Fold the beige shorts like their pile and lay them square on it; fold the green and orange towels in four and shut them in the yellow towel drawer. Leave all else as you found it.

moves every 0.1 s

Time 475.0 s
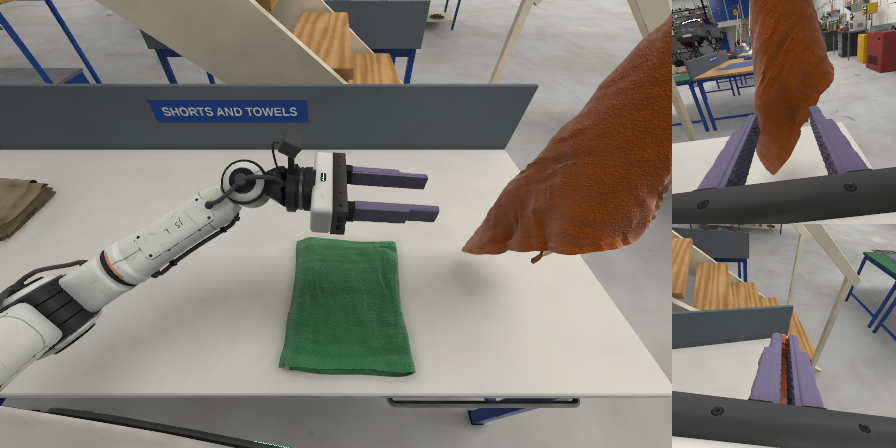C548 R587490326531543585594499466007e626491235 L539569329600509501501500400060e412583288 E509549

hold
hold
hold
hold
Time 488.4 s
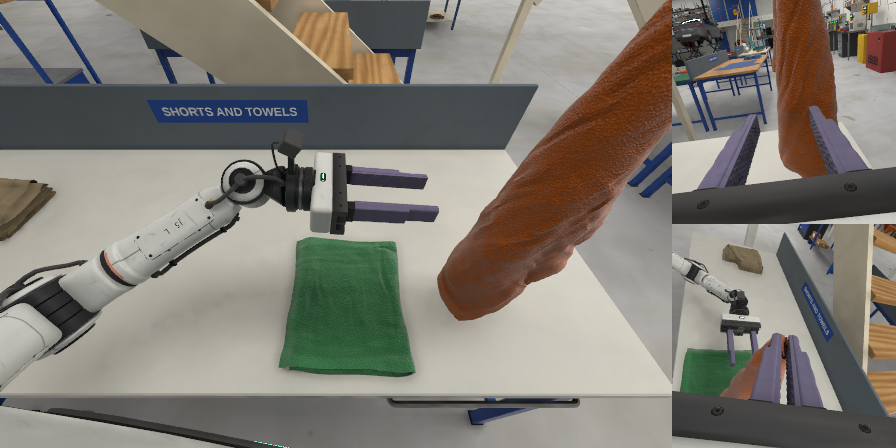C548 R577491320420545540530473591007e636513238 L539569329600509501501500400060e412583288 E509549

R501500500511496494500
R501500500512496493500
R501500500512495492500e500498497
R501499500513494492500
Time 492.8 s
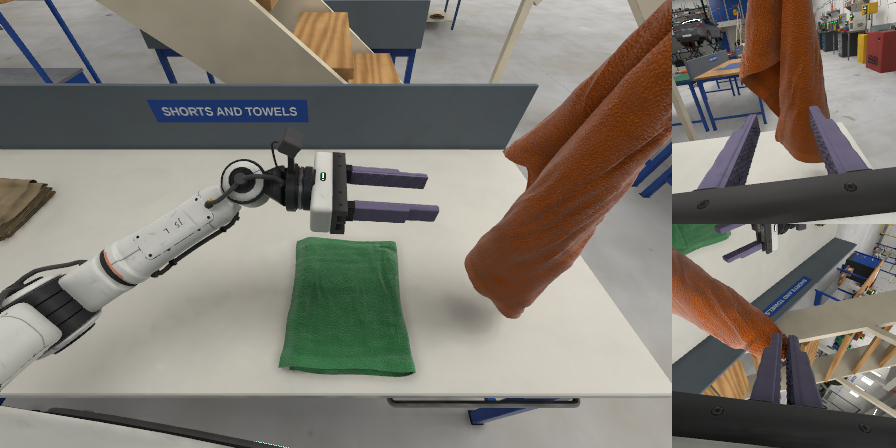C548 R579491320433550555447416511007e637514235 L539569329600509501501500400060e412583288 E509549

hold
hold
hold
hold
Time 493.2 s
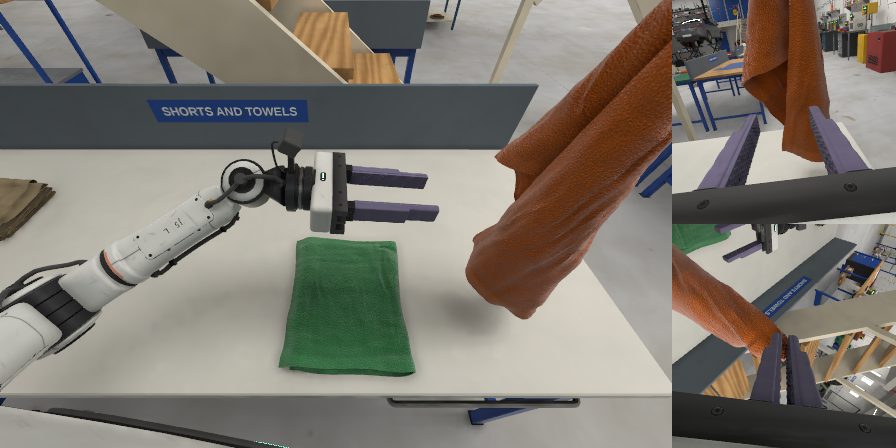C548 R579491320433550555447416511007e637514235 L539569329600509501501500400060e412583288 E509549

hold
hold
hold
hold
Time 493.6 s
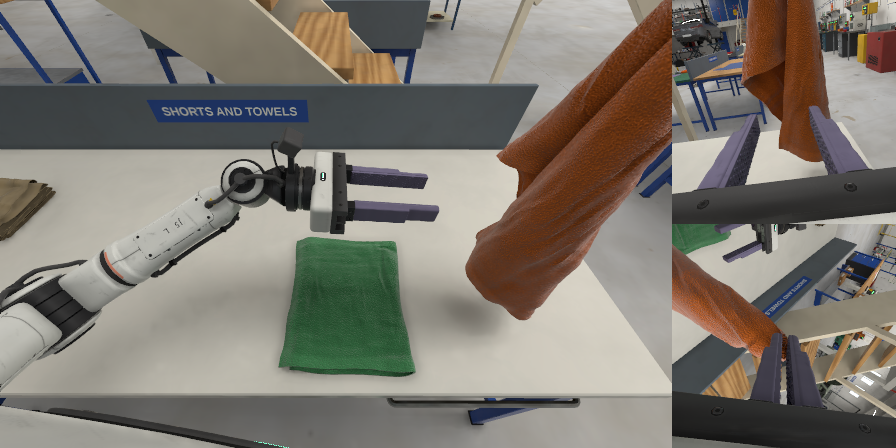C548 R579491320433550555447416511007e637514235 L539569329600509501501500400060e412583288 E509549

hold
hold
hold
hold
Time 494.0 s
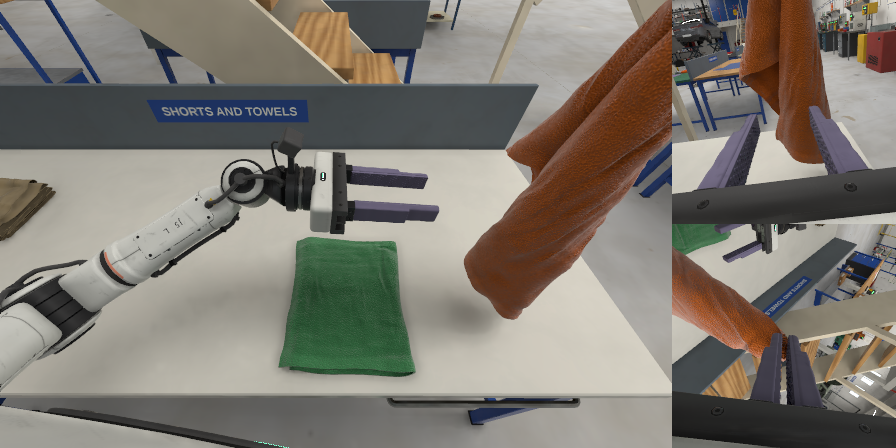C548 R579491320433550555447416511007e637514235 L539569329600509501501500400060e412583288 E509549

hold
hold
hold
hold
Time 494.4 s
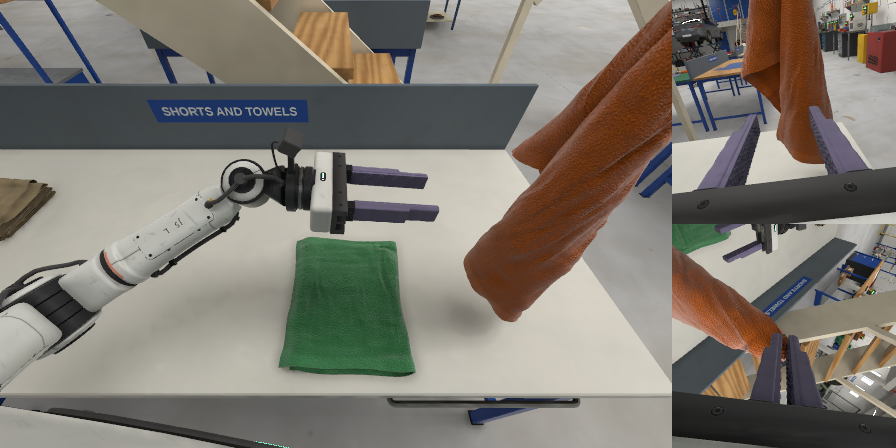C548 R579491320433550555447416511007e637514235 L539569329600509501501500400060e412583288 E509549

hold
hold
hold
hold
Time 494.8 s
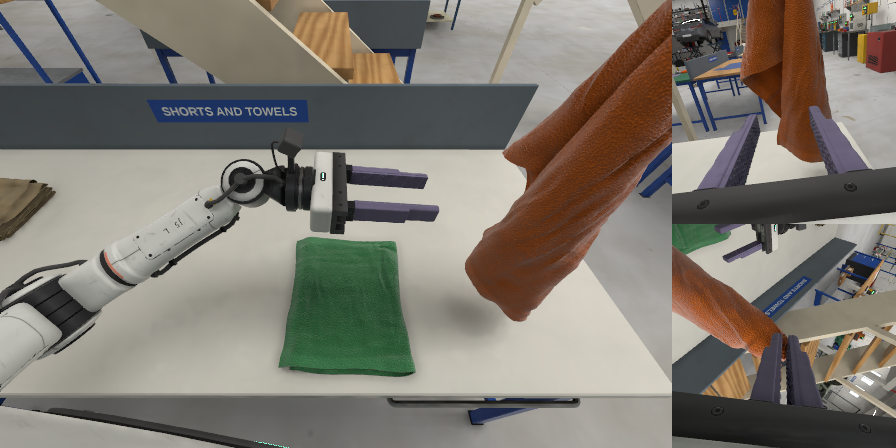C548 R579491320433550555447416511007e637514235 L539569329600509501501500400060e412583288 E509549

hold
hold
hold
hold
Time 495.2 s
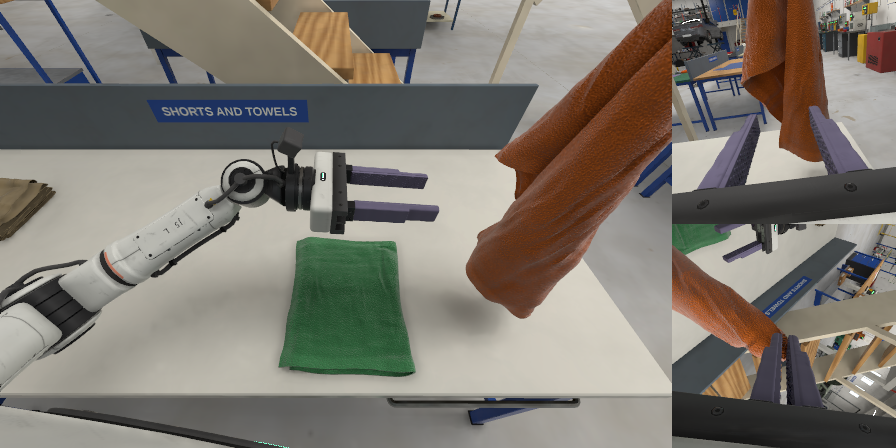C548 R579491320433550555447416511007e637514235 L539569329600509501501500400060e412583288 E509549

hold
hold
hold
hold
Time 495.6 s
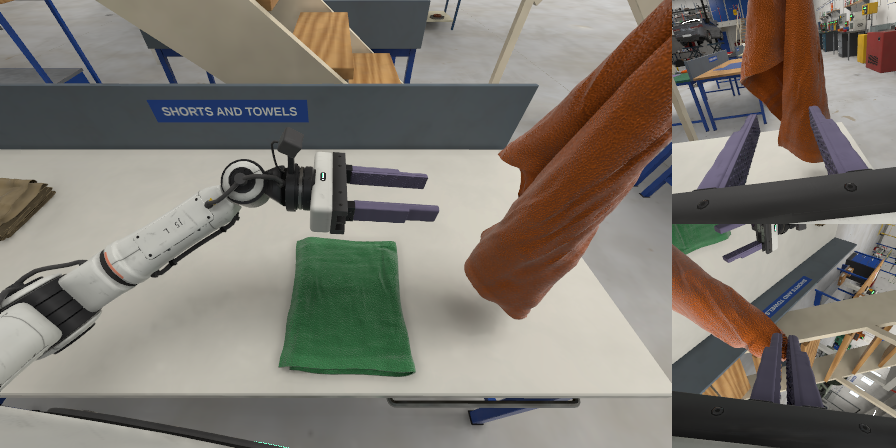C548 R579491320433550555447416511007e637514235 L539569329600509501501500400060e412583288 E509549

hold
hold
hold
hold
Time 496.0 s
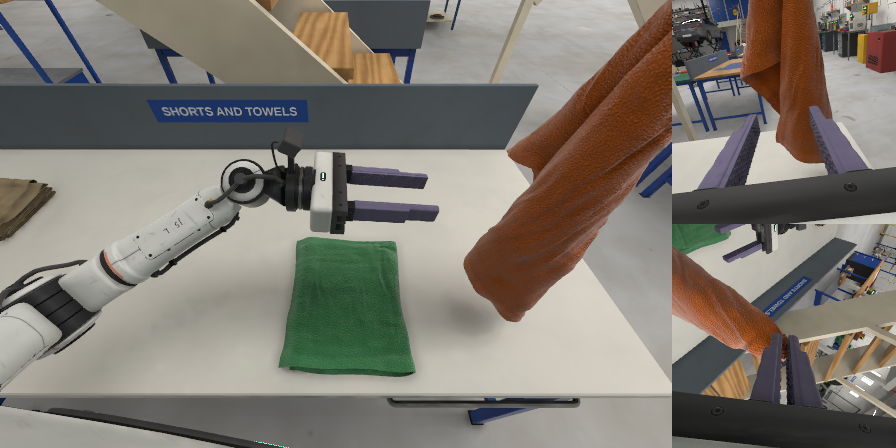C548 R579491320433550555447416511007e637514235 L539569329600509501501500400060e412583288 E509549

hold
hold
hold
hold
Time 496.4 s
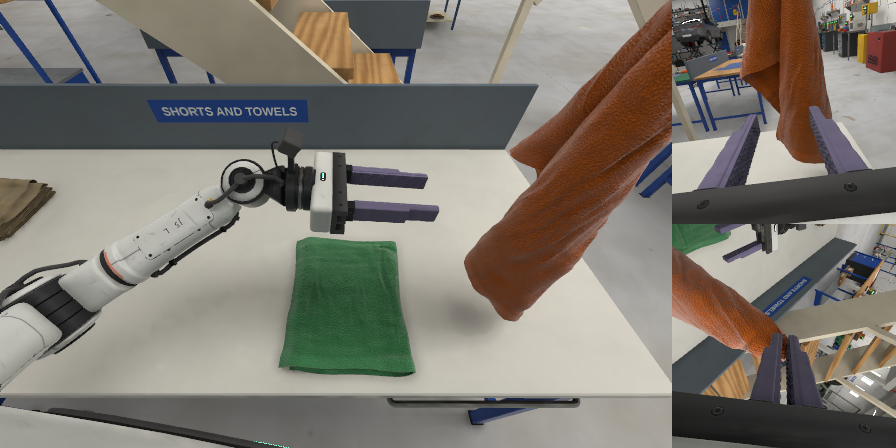C548 R579491320433550555447416511007e637514235 L539569329600509501501500400060e412583288 E509549

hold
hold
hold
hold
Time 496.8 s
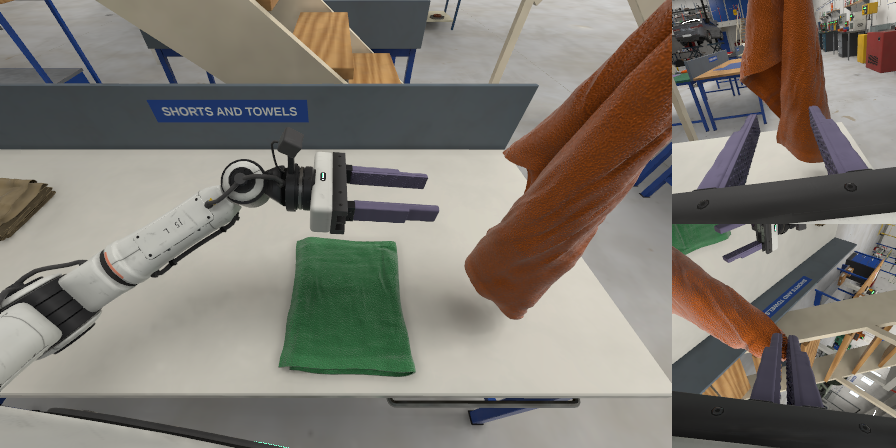C548 R579491320433550555447416511007e637514235 L539569329600509501501500400060e412583288 E509549

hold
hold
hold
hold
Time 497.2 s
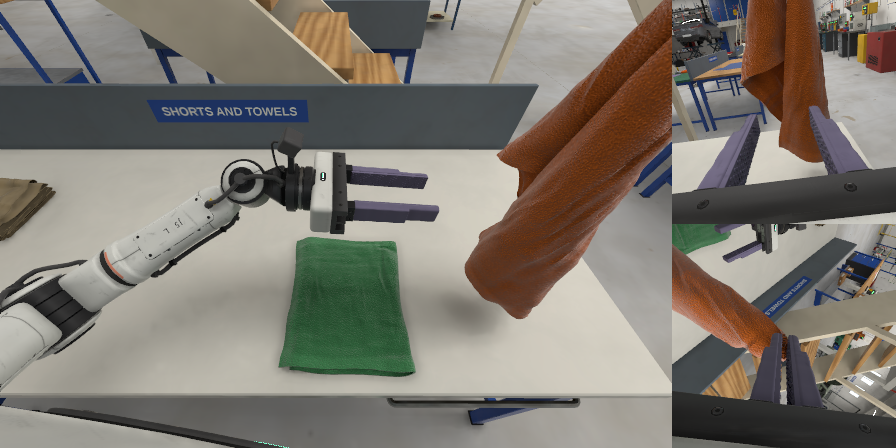C548 R579491320433550555447416511007e637514235 L539569329600509501501500400060e412583288 E509549

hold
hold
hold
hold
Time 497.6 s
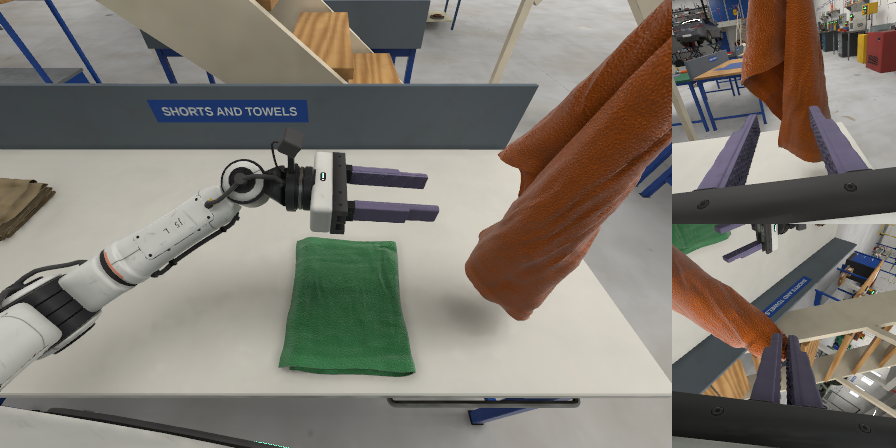C548 R579491320433550555447416511007e637514235 L539569329600509501501500400060e412583288 E509549

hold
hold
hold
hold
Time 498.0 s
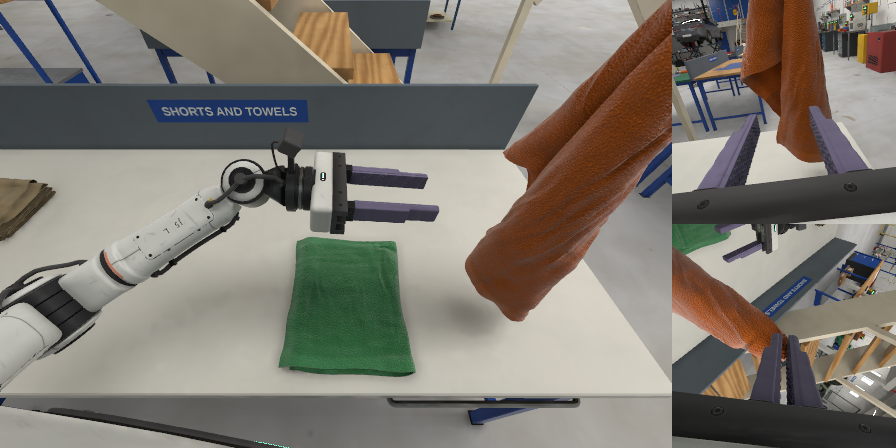C548 R579491320433550555447416511007e637514235 L539569329600509501501500400060e412583288 E509549

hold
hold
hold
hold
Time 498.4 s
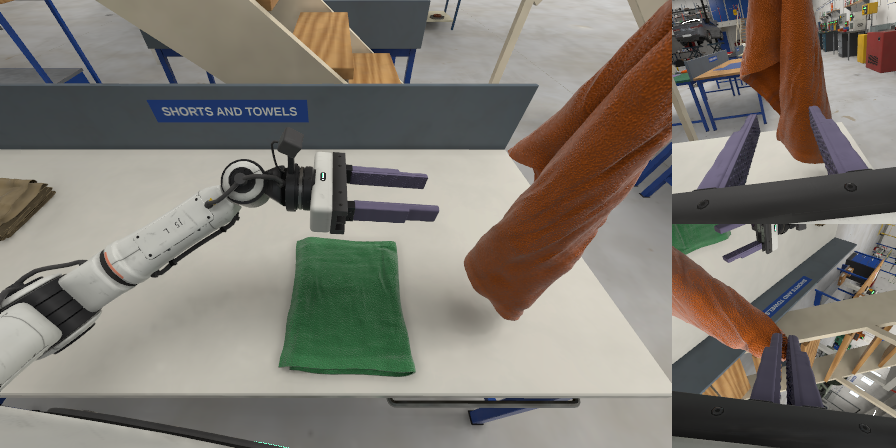C548 R579491320433550555447416511007e637514235 L539569329600509501501500400060e412583288 E509549

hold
R497499498501497499500 L496502500500502500500
R494499496503494498500 L491503501500503500500
R492499495503493498500 L489504502500504501500
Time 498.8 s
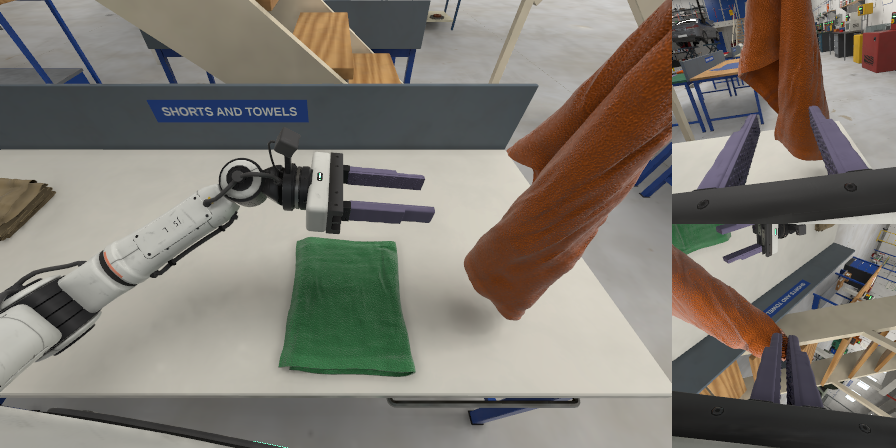C548 R578491319431550553445417507007e637514236 L537570330600509499499500400060e412583288 E509549

R491499495503492498500 L489504501500504501500
R491499495504492498500 L488504501500505501500
R491499494504491498500 L487505501500505501500
R490499493504490497500 L487505501501505501500
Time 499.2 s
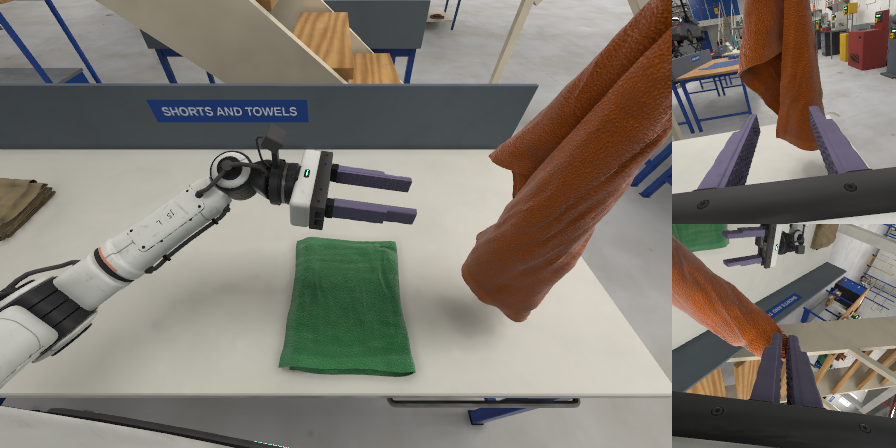C548 R574490317427549547442418496007e637514237 L532571330599511492492499400060e411583287 E509549

R489499493504489497500 L487506500500506501500
R489499492505489497500 L486506500500506501500
R488499492505488497500 L486507500500506501500
R487499491506487496500 L487508500500507501500
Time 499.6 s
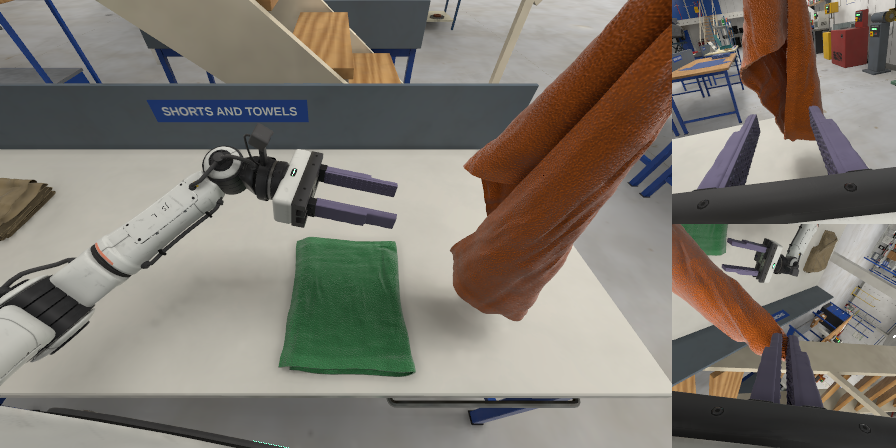C548 R569490313422550538441422480007e636514241 L526574330598512483483500401060e410583288 E509549

R486499491506486496500 L488508499500508501500
R486499491506486497500e496495509 L489508497501508501500
R486498491506486497500e496495508 L490509496501507502500
R486498490506486498500 L491509496500507502500
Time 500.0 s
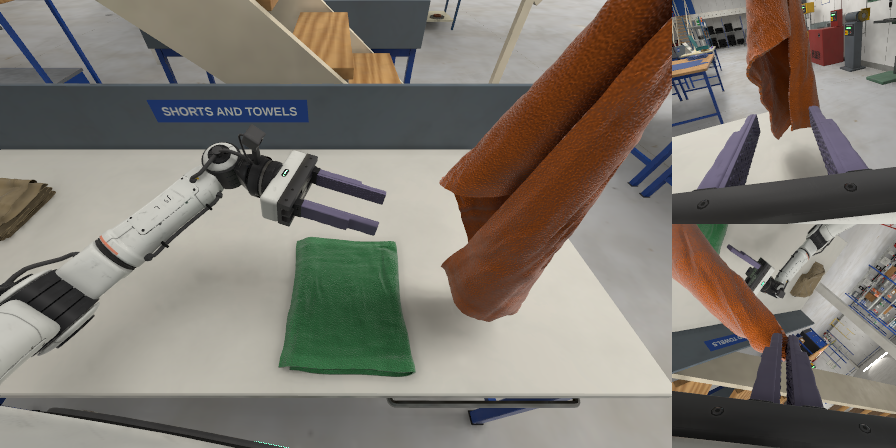C548 R563490309418551526443428461007e634512245 L521578329595514472472500404060e411582289 E509549

R486499490506486499500 L491509497500508501500
R487499491506487499500 L492509497500508501500
R487499492506488499500 L493508496500507501500
R487498492506488499500 L494508496501506501500
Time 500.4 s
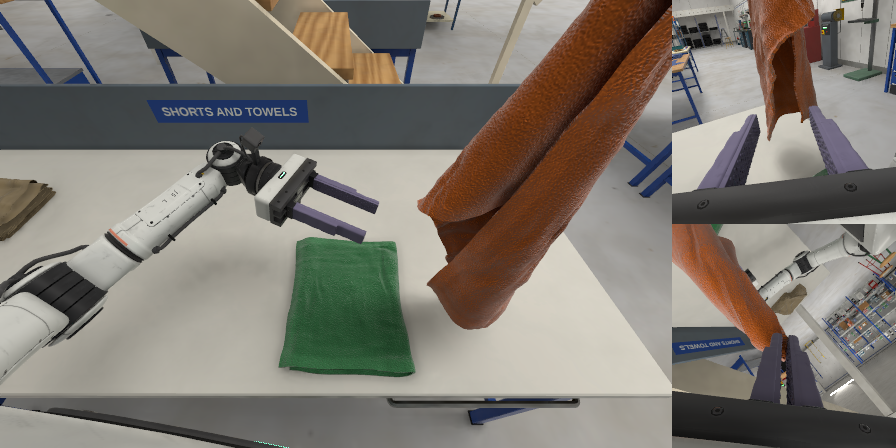C548 R557489305415551514451433444007e632511249 L518582327591515462461499408060e414581292 E509549

R489499493505489499500 L494507497501506501500
R490499493505490499500 L495507498500506501500
R491499493504491499500 L496507498500505500500
R491499494504491499500 L497506498500504500500
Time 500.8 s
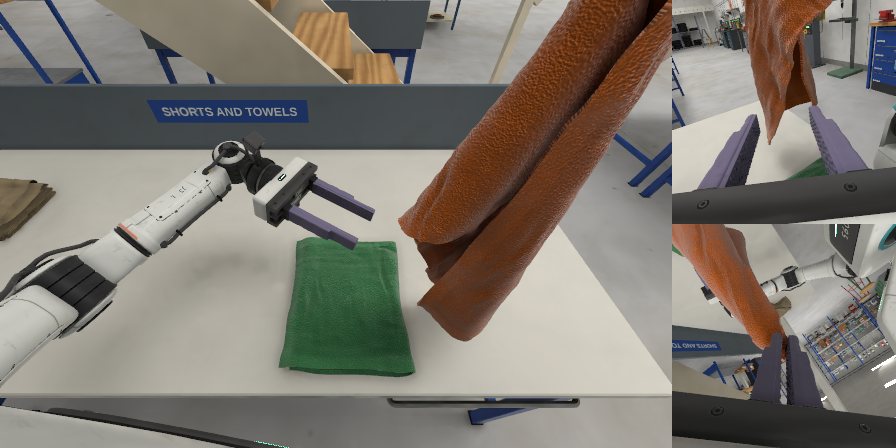C548 R553489302414552504460438432007e630511253 L515585326587516454454500411060e416580294 E509549

R491499495504492499500 L497505498500504501500
R492499495504493499500e494501512 L498505498501504501500
R494499495503493499500e494504513 L499505498501504501500
R497500497e496504509 L499503499
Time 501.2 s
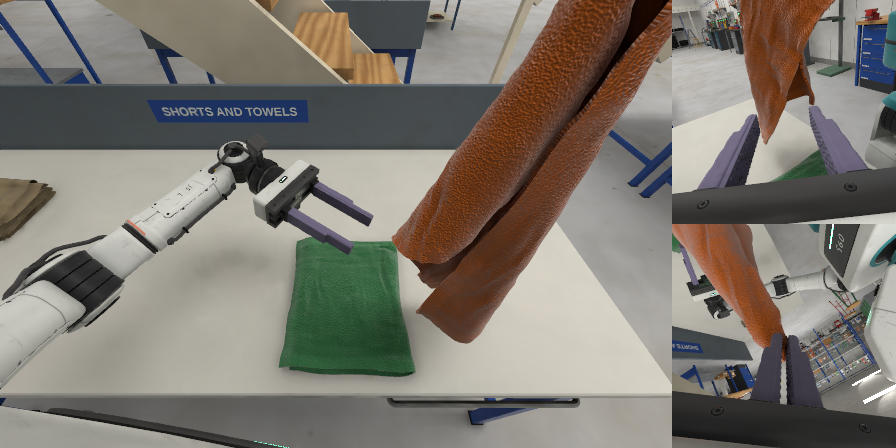C548 R550489300415553497467443425007e627511258 L515587325584517449448500414060e419579295 E509549

L499501500500501500500
hold
hold
hold
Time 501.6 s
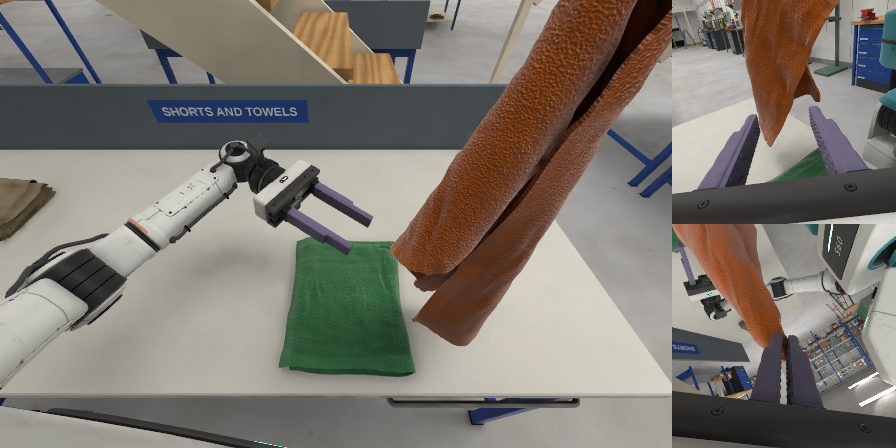C548 R549488299415553497467443424007e627511259 L514587325584517448448500415060e419579296 E509549

hold
hold
hold
hold
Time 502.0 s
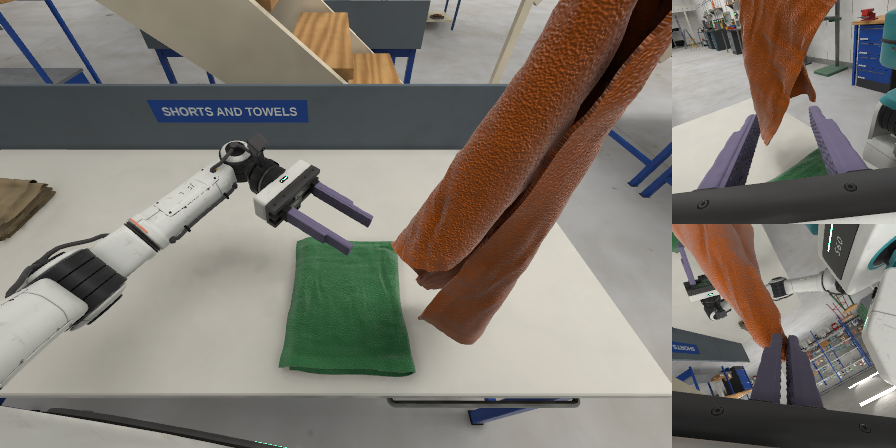C548 R549488299415553496467443424007e627511259 L514587325584517448448500415060e419579296 E509549

hold
hold
hold
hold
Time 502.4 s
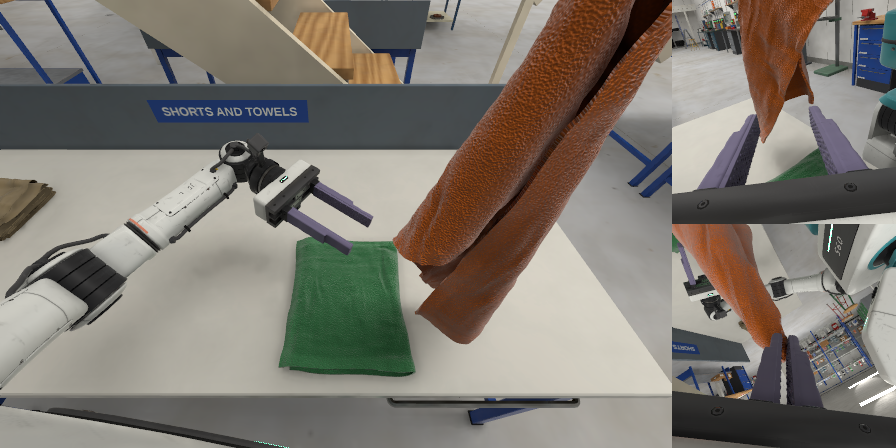C548 R549488299415553497467443424007e627511259 L514587325584517448448500415060e419579296 E509549

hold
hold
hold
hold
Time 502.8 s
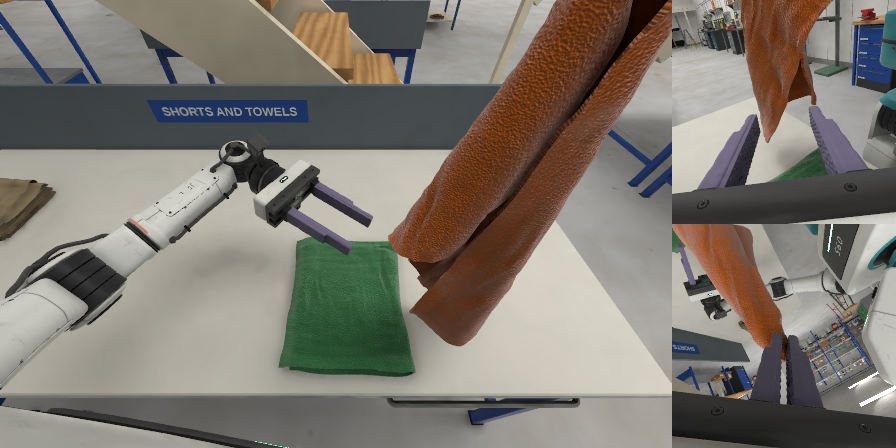C548 R549488299415553497467443424007e627511259 L514587325584517448448500415060e419579296 E509549

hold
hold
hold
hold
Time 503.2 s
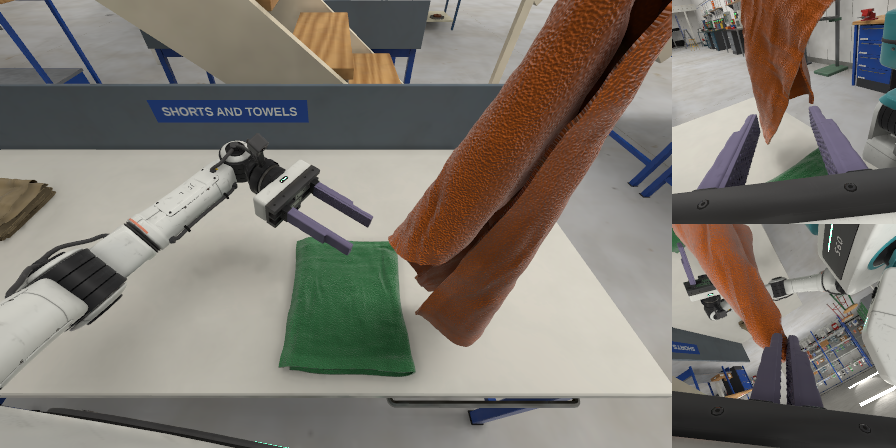C548 R549488299415553497467443425007e627511259 L514587325584517448448500415060e419579296 E509549

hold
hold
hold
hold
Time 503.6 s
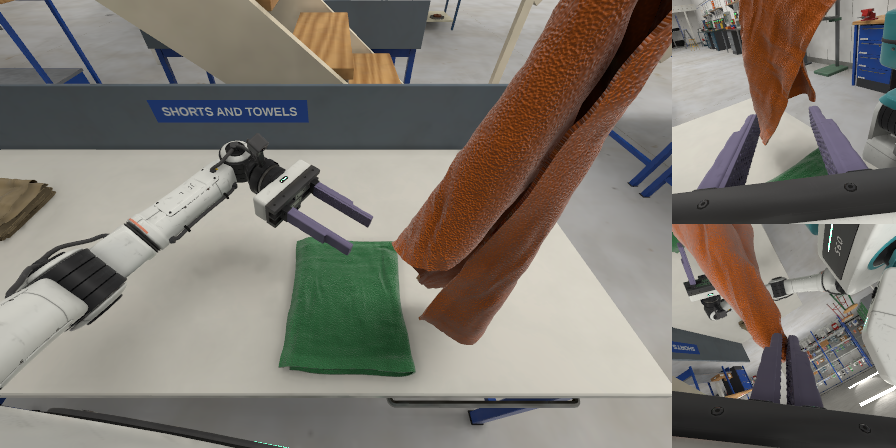C548 R549488299415553497467443425007e627511259 L514587325584517448448500415060e419579296 E509549

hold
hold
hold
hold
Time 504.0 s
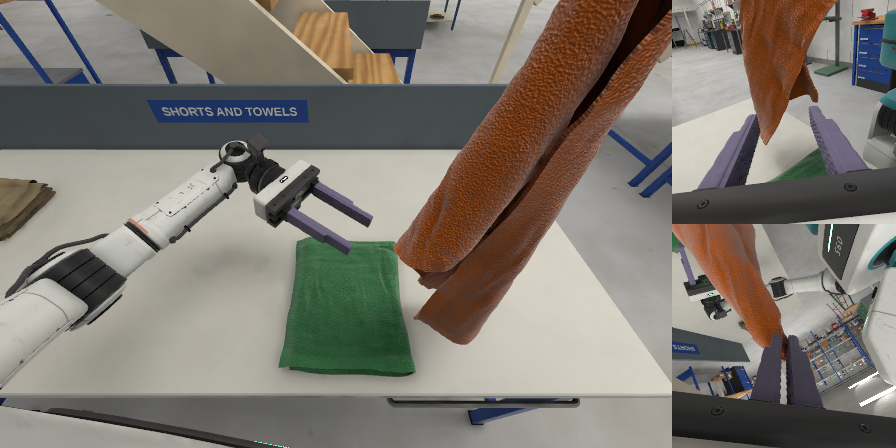C548 R549488299415553497467443425007e627511259 L514587325584517448448500415060e419579296 E509549

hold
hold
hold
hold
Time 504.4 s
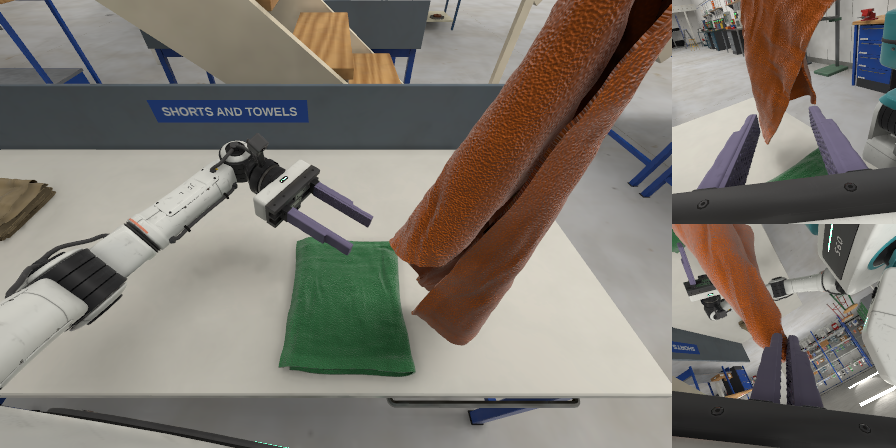C548 R549488299415553497467443425007e627511259 L514587325584517448448500415060e419579296 E509549

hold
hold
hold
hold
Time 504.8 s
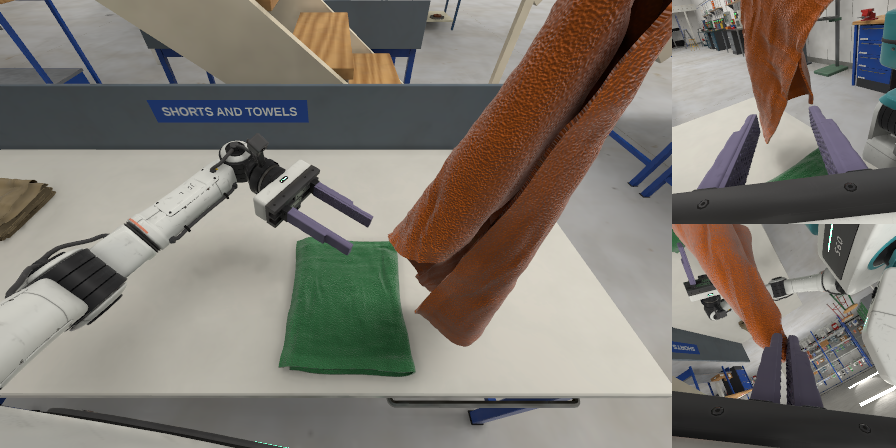C548 R549488299415553497467443425007e627511259 L514587325584517448448500415060e419579296 E509549

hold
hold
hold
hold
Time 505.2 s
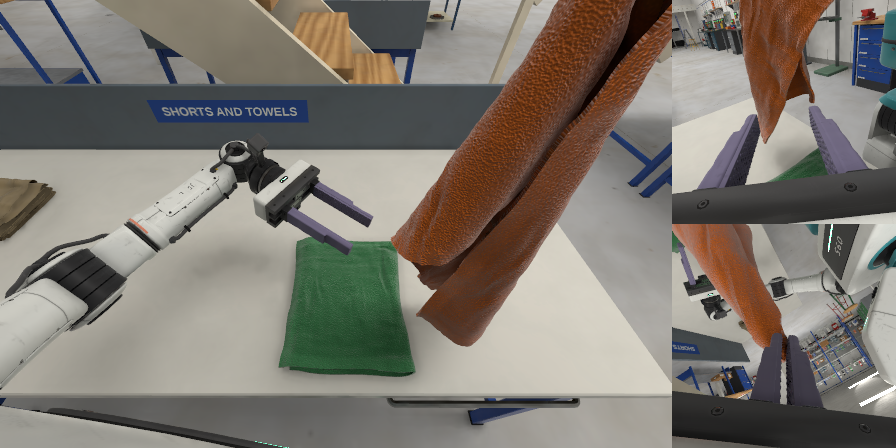C548 R549488299415553497467443425007e627511259 L514587325584517448448500415060e419579296 E509549

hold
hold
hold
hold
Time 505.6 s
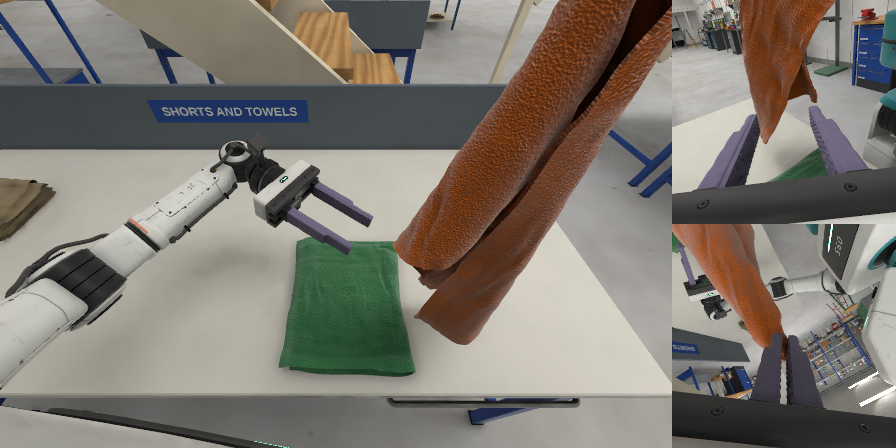C548 R549488299415553497467443425007e627511259 L514587325584517448448500415060e419579296 E509549

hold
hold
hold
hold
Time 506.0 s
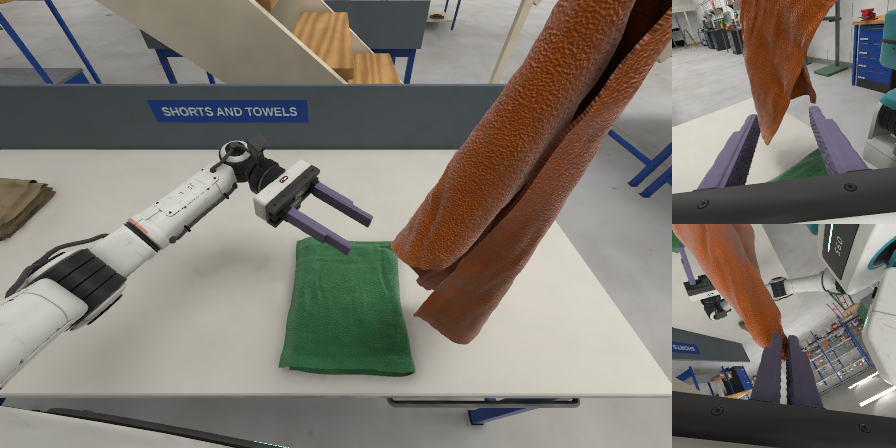C548 R549488299415553497467443425007e627511259 L514587325584517448448500415060e419579296 E509549

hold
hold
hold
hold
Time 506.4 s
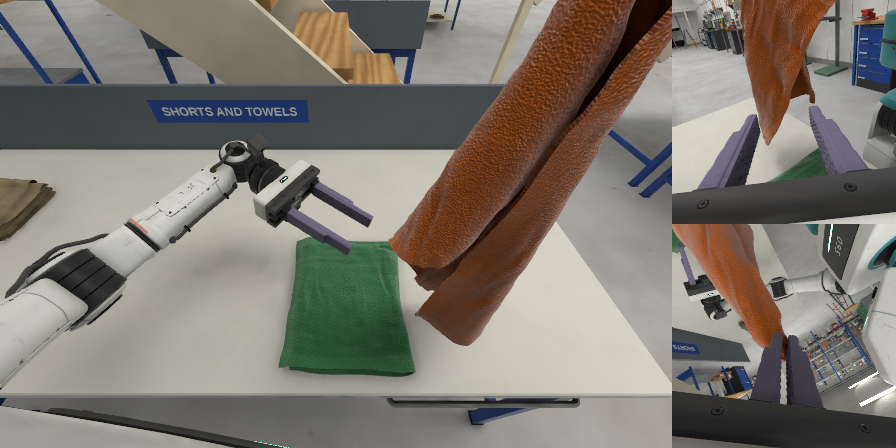C548 R549488299415553497467443425007e627511259 L514587325584517448448500415060e419579296 E509549

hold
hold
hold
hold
